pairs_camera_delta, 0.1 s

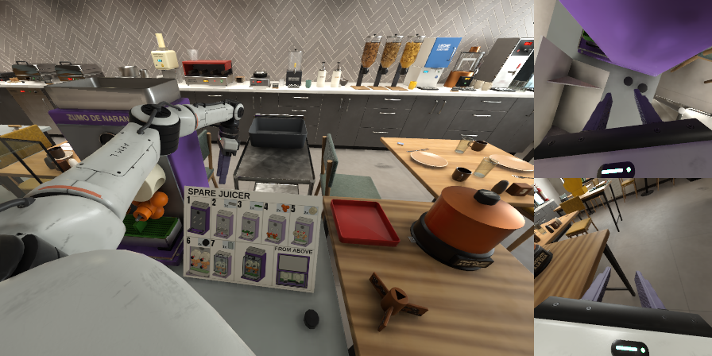R 501 489 266, 82 30 48, -4 88 -48, 56. L -181 -4 729, -25 88 41, -36 -48 80, 51. Base. Head 40 36. Camera 622, 0 -81 -59

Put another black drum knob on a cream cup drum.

R: position x=+0 y=+0 z=+0 | L: position x=-1 y=+3 z=+16 rotation rx=+4.0 ry=-4.3 rz=+0.0 | base forward=+0 left=+0 turn_left=+0.0
